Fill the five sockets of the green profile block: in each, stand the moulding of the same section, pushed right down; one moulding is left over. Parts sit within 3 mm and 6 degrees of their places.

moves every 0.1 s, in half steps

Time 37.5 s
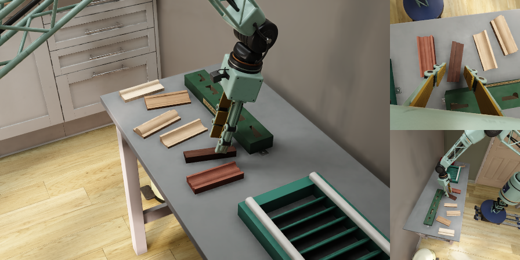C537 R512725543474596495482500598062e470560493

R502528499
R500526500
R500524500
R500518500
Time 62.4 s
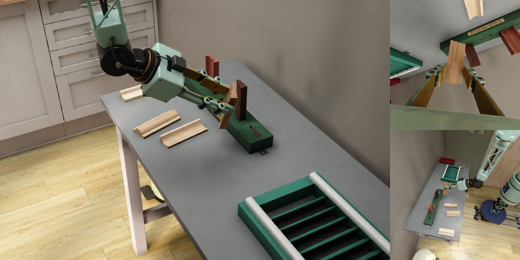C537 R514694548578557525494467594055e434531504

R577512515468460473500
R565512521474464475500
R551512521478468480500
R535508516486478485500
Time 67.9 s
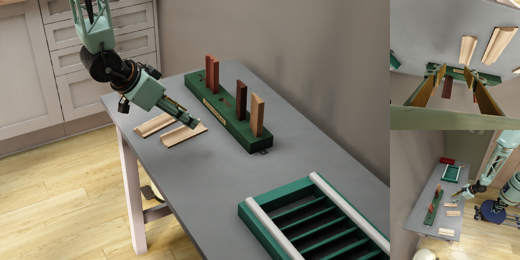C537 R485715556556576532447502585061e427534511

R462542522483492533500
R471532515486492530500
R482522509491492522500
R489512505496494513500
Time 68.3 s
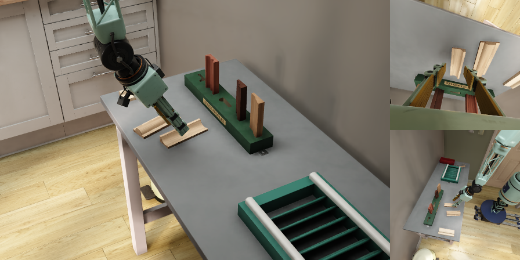C537 R479722559539588526443501582061e428534510

hold
hold
R501500502501500502500
hold
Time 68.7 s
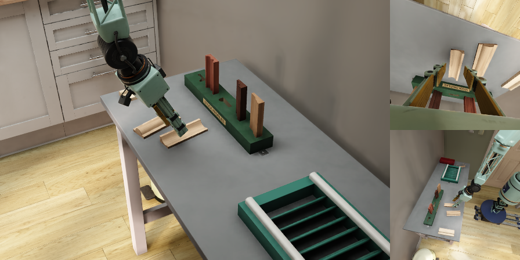C537 R478723559537589526442500582061e429534509

R500502500
R502508499
R503518501499500503500
R501526502
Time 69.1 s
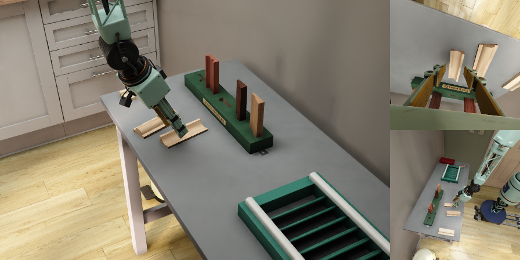C537 R478724559536590526442500582061e430535510

R500528500500500500500
R500526500
R500522500
R500518500
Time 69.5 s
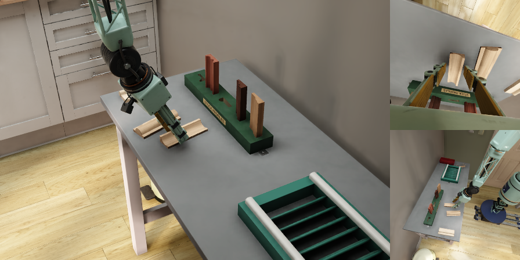C537 R479730560536590525442500582062e432540513

R498512501
hold
R500500500
R502500499500500500471
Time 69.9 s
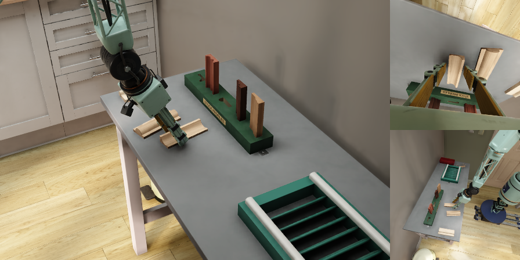C537 R478732560536590526442500582062e432542513

hold
hold
hold
hold
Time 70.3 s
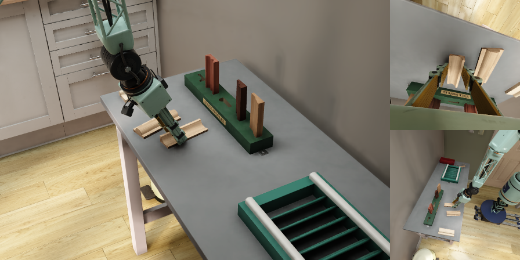C537 R479732560536590526442500582045e432542513

hold
hold
hold
R498494501500498500500
R498486501500496500500
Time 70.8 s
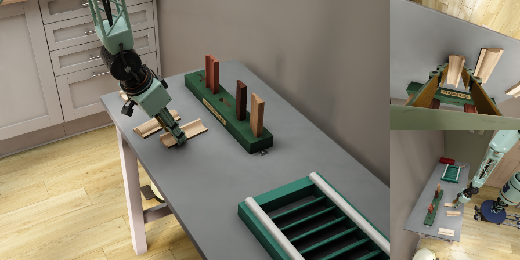C537 R479732560536590526442500581044e432541513

R498474501498488501500
R500466504496478502500
R500454509495466503500
R499446516494456501500
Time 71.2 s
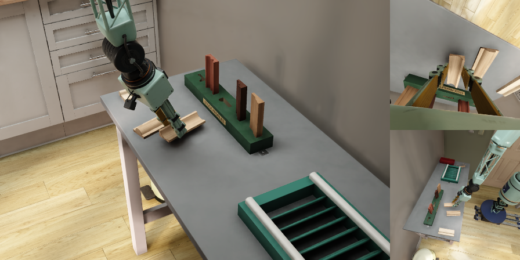C537 R478725561532590529430502571044e432535508

R498444523490452498500
R499446530491452496500
R499448538489448492500
R499450546487446488500
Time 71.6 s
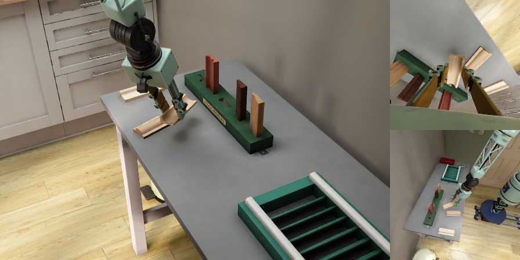C537 R478715566524592531412508546044e431527502

R498458548487450488500
R499470541487460488500
R500476536491464487500
R499478541490464485500
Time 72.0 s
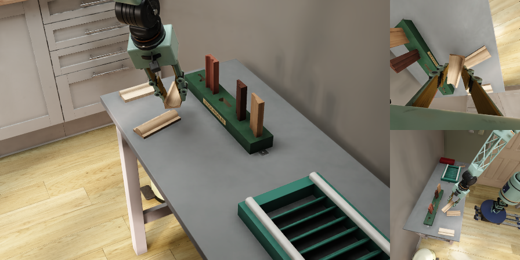C537 R478706575521593530402519508044e428524502

R503474550487458480500
R504472556483452475500
R507472566481450472500
R510474571477448469500
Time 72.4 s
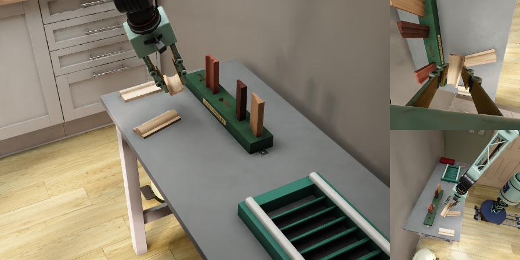C537 R478701587526593527410533472044e422525506

R509478574476448465500
R510482578476448461500
R515486578476448458500
R516488575477450455500
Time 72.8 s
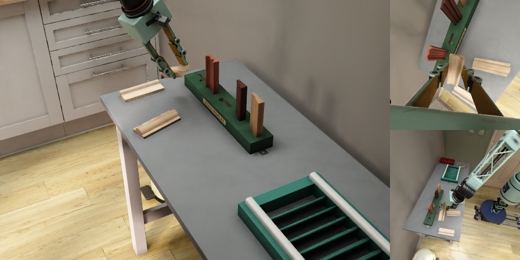C537 R480697603539589521439543433044e414531516

R517492572477452455500
R518494571476454454500
R522498565475456452500
R523500562477458451500
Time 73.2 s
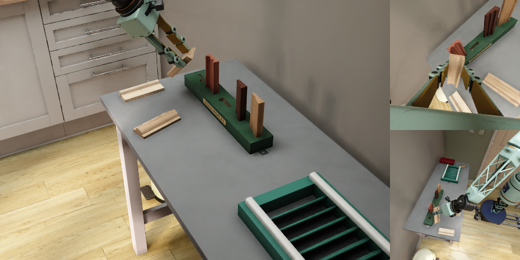C537 R484696617558579522479540411044e407541526

R526504556477458451500
R528506551477460451500
R527506540478460453500
R526508529478462453500
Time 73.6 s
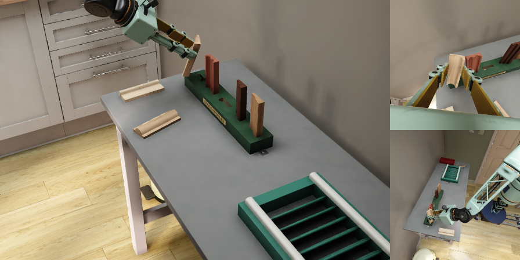C537 R490696628574561528518523404044e404552534

R522508520481464458500
R518508513485470465500
R512506505487478475500
R507506501493488486500
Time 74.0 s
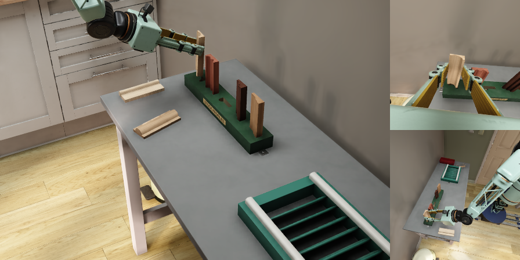C537 R494697632580546539542503409044e405559537

R504508498496494493500
R502506499
R502506499
hold
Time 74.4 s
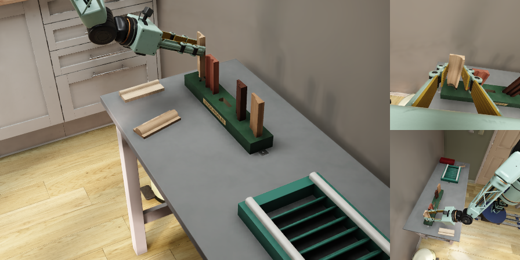C537 R495698632580544540545500411044e406561538

hold
hold
R500502500
R500508500
R500512500499500498500
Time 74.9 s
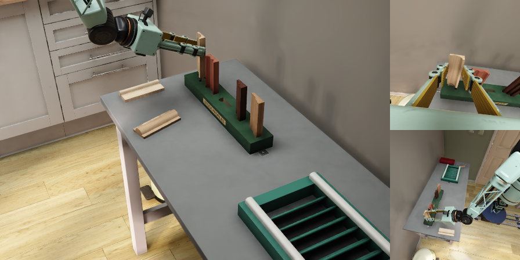C537 R495699631580544540545500410044e406562538

R500512500
R500510500
R500510500
R500512500
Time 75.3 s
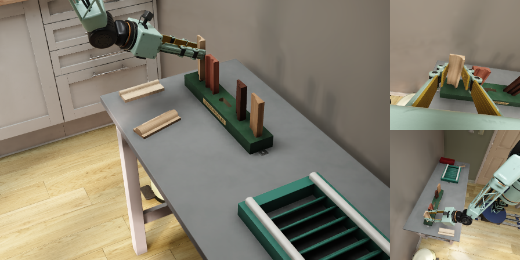C537 R495701631581544540545499410044e406564539

R500512500
R499512498
R499512498
R500514500
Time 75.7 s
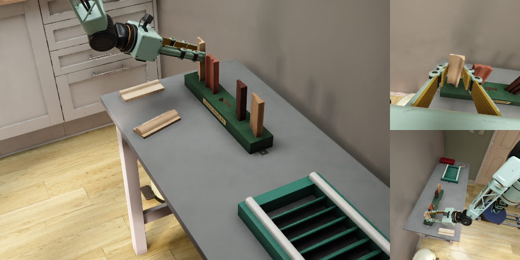C537 R495703631581543540545500411044e406566540

R500516500
R500516500
R500518500
R500516500
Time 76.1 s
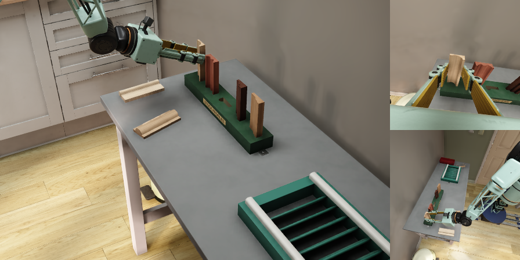C537 R494706631581543540545499410044e407568540

R500516500
R500514500
R500516500
R502516499
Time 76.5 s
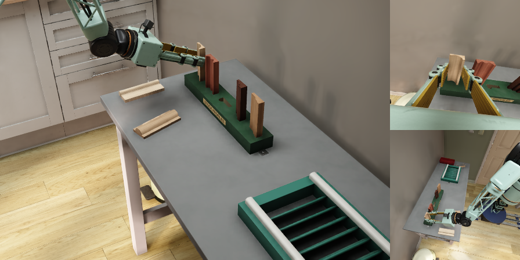C537 R494708631581543540545499410044e407570541

R502516499
R499516498
R499516498
hold
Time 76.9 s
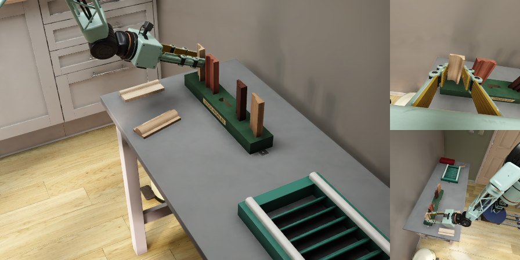C537 R494709631581543540545499411044e407571542

hold
R502510499
R502504499499500503513
hold
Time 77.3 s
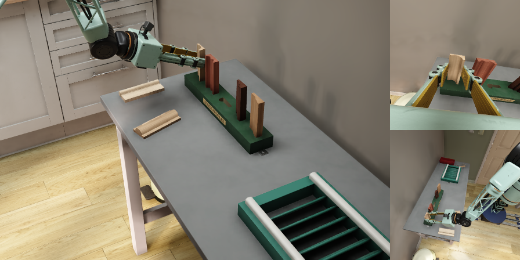C537 R494709631581543540545499411044e407571542

hold
hold
hold
hold
R500500500
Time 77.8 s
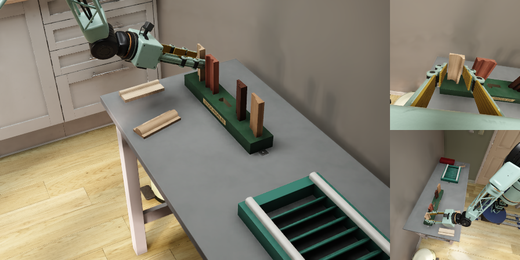C537 R495710631581543540545499411058e407571542

R500498500
hold
R496500497
R491498496
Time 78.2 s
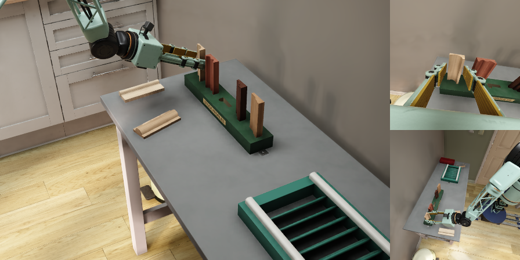C537 R494710631581543540545499411057e407571541

R486496494496502502500
R480496492496502505500
R470494490490504507500
R464494487487504509516
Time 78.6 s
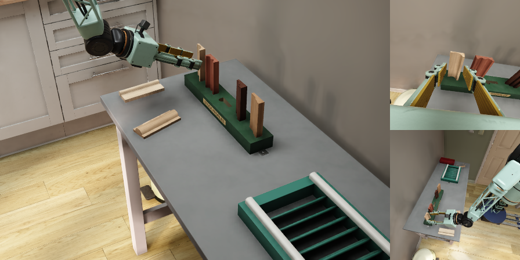C537 R490709629580547537544497410057e404567541

R461494489482506514500
R459498490480508517500
R457498495479508520500
R456502498478508523500
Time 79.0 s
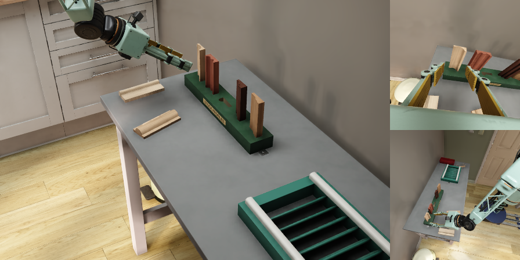C537 R481708627576559527540490409073e399561540

R462504499479508524500
R462506501480508526500
R463506503481508528500
R467508506481508530500
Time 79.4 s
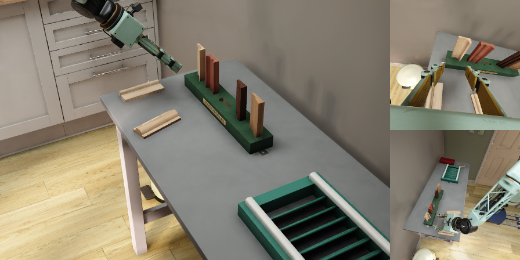C537 R474709627567573515538484409073e397559539

R470510507483506533500
R470514507484504535500
R470514507485504537500
R471518508486504539500
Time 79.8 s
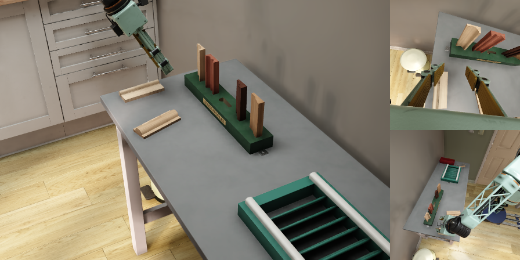C537 R466711629547588501538481410073e400562540

R472522507488502538500
R472524507490500539500
R474526506491500540500
R479526506491500540500
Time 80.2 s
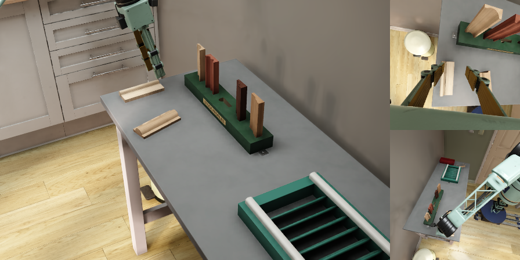C537 R460715630526596494541483411073e408572542

R480526506491500540500
R484526504494498541500
R487524502497498542500
R494520501499498538500
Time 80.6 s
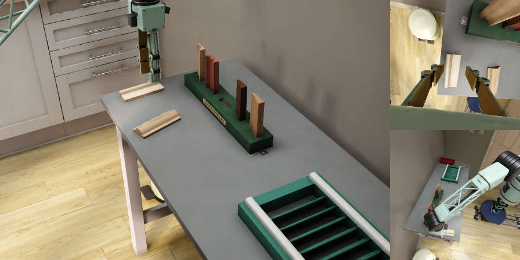C537 R456720632499599488546490412073e418588543

R496518500498498532500
R496512497501498524500
R499508498501500515500
R501502497
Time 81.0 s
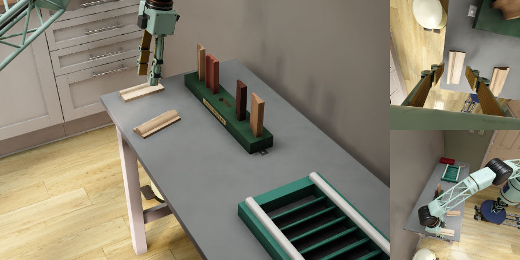C537 R455723632479597488549499413073e426600542

hold
hold
hold
hold
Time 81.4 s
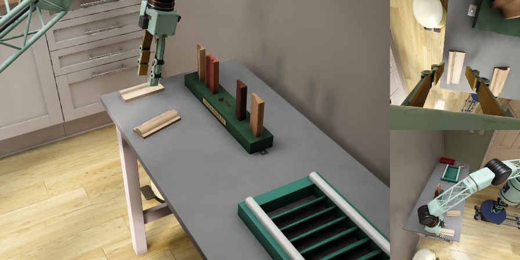C537 R455723632478597488548500412073e426600542

R502508499
R502518499
R502528499
R500530500
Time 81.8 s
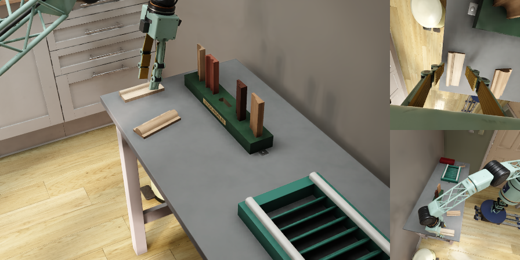C537 R455727631478597487548500412073e427603542

R501526502
R501522502
R500518500
R500514500
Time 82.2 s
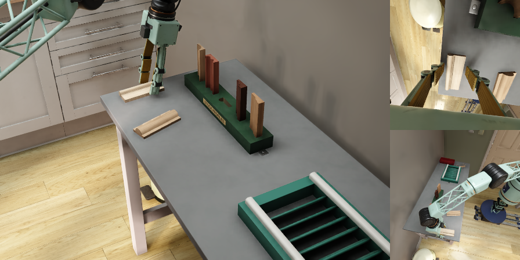C537 R455732632478597487548500412073e427607543

hold
hold
R499498498501500502471
hold
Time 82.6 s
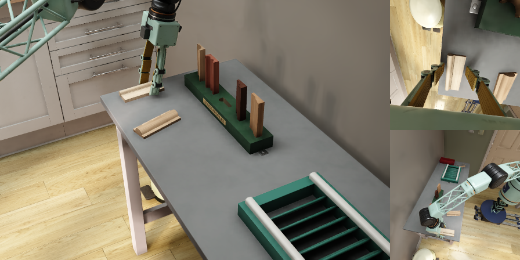C537 R455732632477597488548500413069e427607543

R500500500
hold
hold
hold
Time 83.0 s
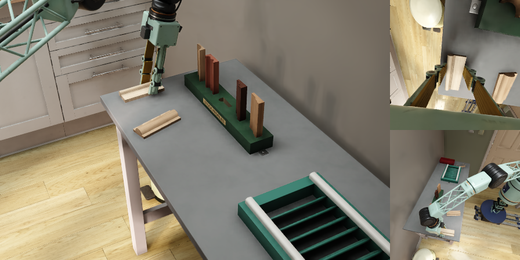C537 R455732632477597488548500413055e427607543

hold
hold
R500496500499500498500
R502488499497500495500
R502476499494502488500
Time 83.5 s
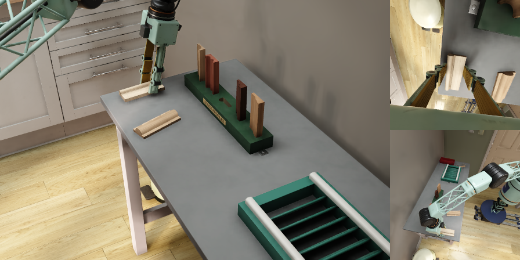C537 R455731632479597487548498412055e427606543

R503466496491504478500
R505456493486506464500
R510446488482506455500
R514440484481506449500
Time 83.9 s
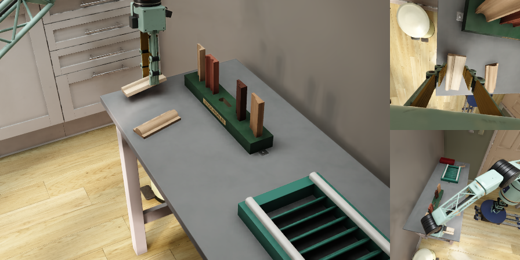C537 R457721630502598478541479411055e417596545

R519442477483508446500
R523444470485508445500
R528448468487506444500
R534452465488504446500
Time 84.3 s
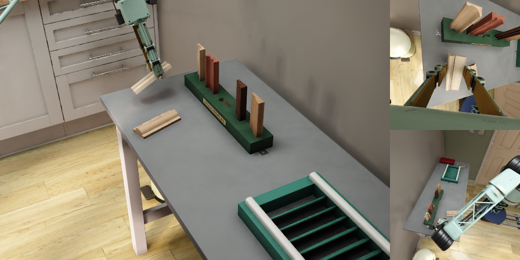C537 R463711623536588469524460412055e404584547

R536456461491502446500
R539460458493500447500
R540466455494498449500
R544470455495496451500
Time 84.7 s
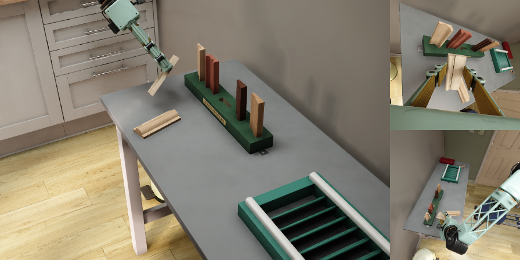C537 R470704615561572467510452413055e394577547

R547472456498492452500
R549476455500490455500
R549480455501486459500
R550484457504484464500
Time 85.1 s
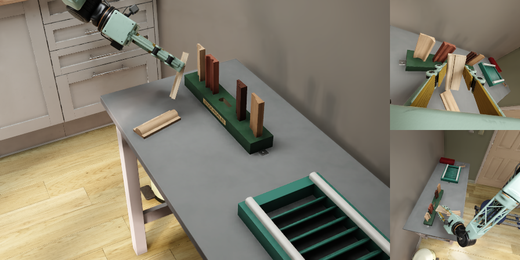C537 R481698604585546475501451413055e392573547

R551486458506484468500
R553490459506482472500
R554494461508480476500
R552496466513478482500
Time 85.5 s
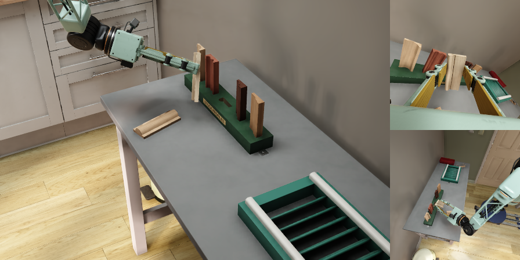C537 R493696596595530492506457410055e396570545

R552498469515478486500
R552500474516478492500
R551502481518478495500
R549504486522478500500
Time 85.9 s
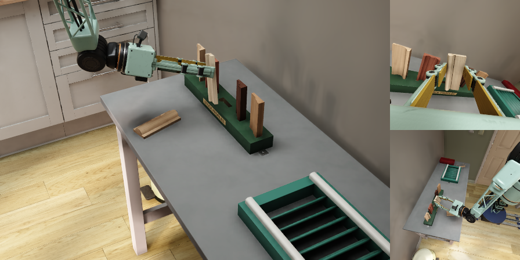C537 R503696591596524512519469407055e406567540

R547506492524478503500
R541508497526476507500
R535506502527476509500
R527506504523478511500
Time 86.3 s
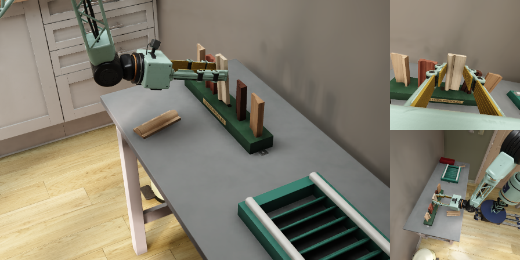C537 R511698591592524530534486407055e419564534

R521504505522482511500
R513502504516486510500
R507500505510490506500
R504502503
